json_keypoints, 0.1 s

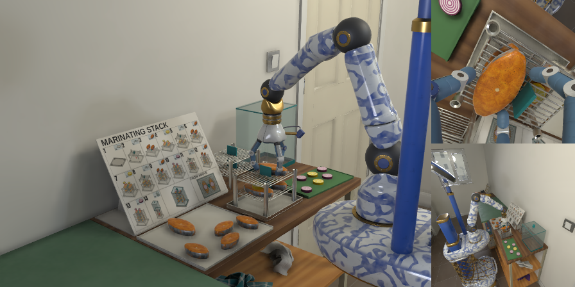R 440 -3 124, -1 0 -100, -1 100 0, 77, tips 0 -47 146, 40 23 146, -40 23 146. Base. Camera -463 1278 704, 63 -71 -30, -75 -66 -1
{"arm": {"points": [441.8, -3.6, 244.2, 441.0, -52.0, 124.1, 439.9, 45.2, 124.3], "thumb": [0.0, -47.2, 146.1], "index": [39.9, 23.0, 146.3], "middle": [-40.3, 23.0, 146.1]}, "base": [0.0, 0.0, 0.000]}

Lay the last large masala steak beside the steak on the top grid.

{"arm": {"points": [442.2, -0.4, 268.0, 440.5, -48.9, 147.9, 441.2, 48.5, 148.1], "thumb": [0.0, -47.3, 145.9], "index": [40.1, 23.4, 146.3], "middle": [-40.2, 22.9, 146.1]}, "base": [0.2, 0.2, 0.000]}
